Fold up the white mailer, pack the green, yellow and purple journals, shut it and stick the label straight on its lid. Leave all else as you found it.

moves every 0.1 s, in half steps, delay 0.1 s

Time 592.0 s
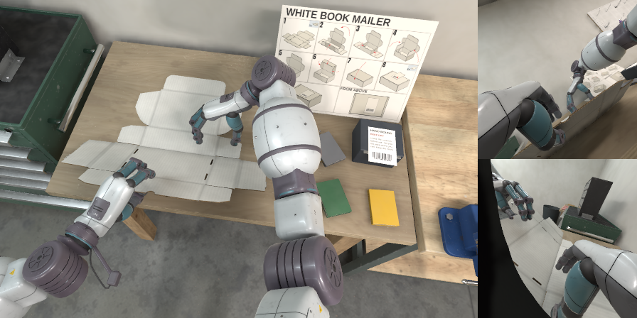C562 R484692366488595471402494519080t509507652i530606654m506610655e530650271 L445678324528572564471570435027t521466653i529419655m506418654e314678233

R404492466494500503500t507499501 L495560481504500497500e500516447
R406504466494500503500 L495566483504500499500e504516445
R418512466494500503500 L498566484506498499500e512520444
R434524467t501500500 L498566484506494497500e520526442
R447540468 L500568486506490497500e530532443
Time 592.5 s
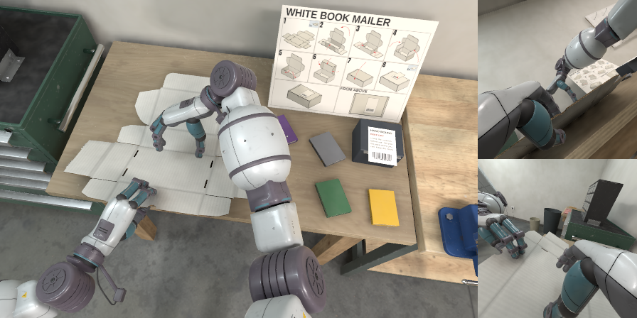C562 R459688356488594467402494519087t521504653i530611654m506612655e523657267 L443692320529568568473574438027t521466654i529419655m506418654e315682219

R453544471498500502500 L500566490506488497500e538532446
R466544477t500498500i500502500m500502500 L501550494504490497500e530522459
R479550483 L499528496502494500500
R491548493
R495548497
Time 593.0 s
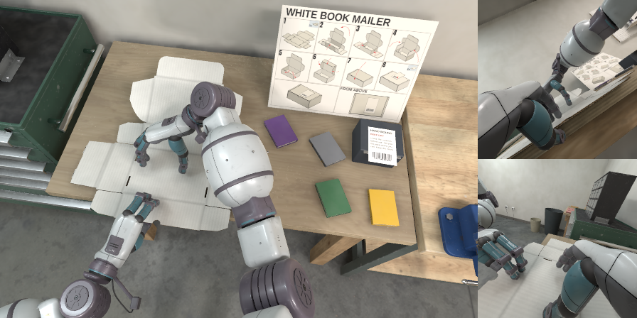C562 R448700349487593466402493519090t521503653i530613654m506613655e518665262 L443705318525564573479577440027t521466654i529419655m506418654e322688207

R500538498
hold
Lt501499499
Rt496502500
hold
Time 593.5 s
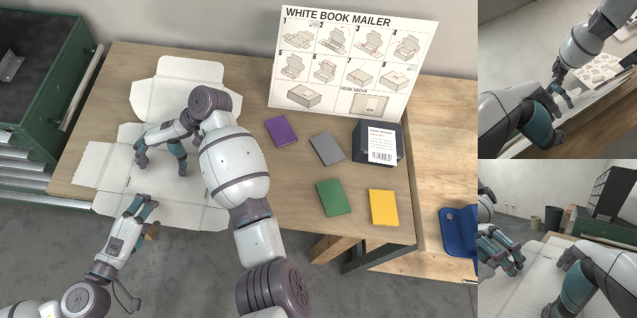C562 R448702350489594467402495519092t524501653i530613654m506613654e518664263 L443706317525564573479577439028t521466654i529419655m506418654e322688207

Rt495502500
hold
Rt494502500 L500500502
hold
hold
Rt493503501m499499502
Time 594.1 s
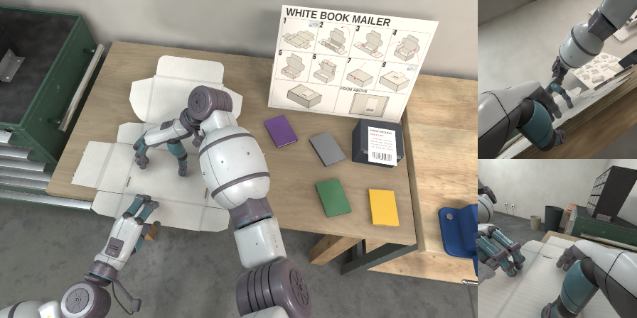C562 R448702350489594467402495519092t524502653i530613654m506614654e518664263 L443706316525564573479577439027t522466653i529419655m506418654e322688207

hold
Rt492503501 L501494504
Rt492503500 L503474504t499500501
L505452503
Rt497502500i500498501m500499501 L504444514e498496527
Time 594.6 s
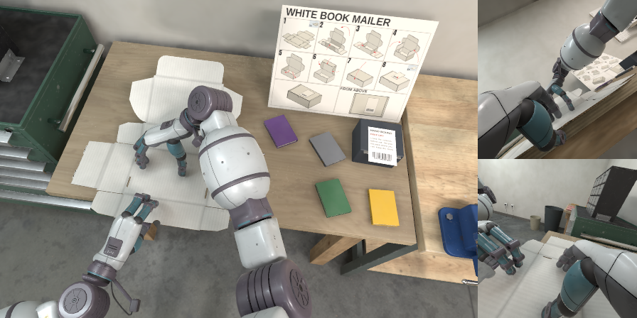C562 R448701350489594467402495519091t523502654i530613654m506614655e518665263 L443701316525564573479577439031t521469654i529419655m506418654e321688208

Rt498506500i500495501m500497500 L506446527t500496499e500496538
Rt499511501i500492501m500495500 L506452540t501493499e505496544
L508458549500498500500t501490498e509496547
Rt498510500i500497500m499495500 L508472555t501488498
Rt498508500i500501499m499496500 L509484561t501487498
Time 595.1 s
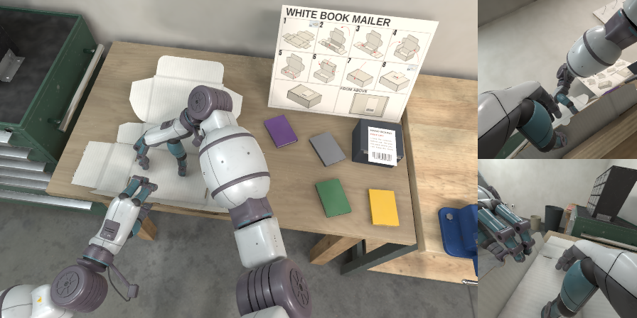C562 R448702350489594467402495519087t524503654i530605656m507614654e518664263 L445690324524564573480577439035t521473655i529419655m506418654e322687216

Rt497506500i500503499 L508498564t501486497
Ri500504500m499497501 L507506562t501487497
Rt497504500i500504500 L506516556t500489497e515500532
R501534494t497503500i500503500m500498501 L505520544t500493498
Rt497502500i500502500 L502516528t500497500
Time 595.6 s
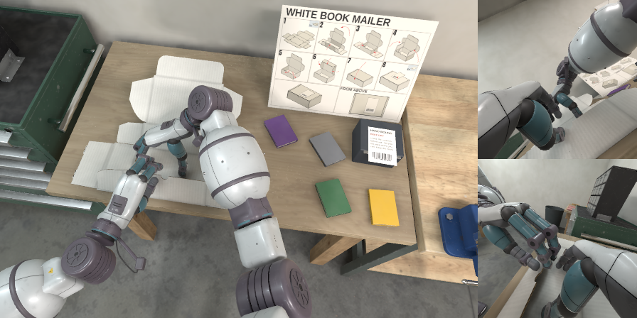C562 R448702350489594467402495519090t524502653i530610655m506614654e518664263 L447690338524564573480577439020t522459651i529419655m506418654e327687227

Ri500502500 Lt499500501
Rt497502500 Lt499502501
L502508512500500500500t499504501
Ri500501500 Lt499506501
Rt498501501 Lt499507502
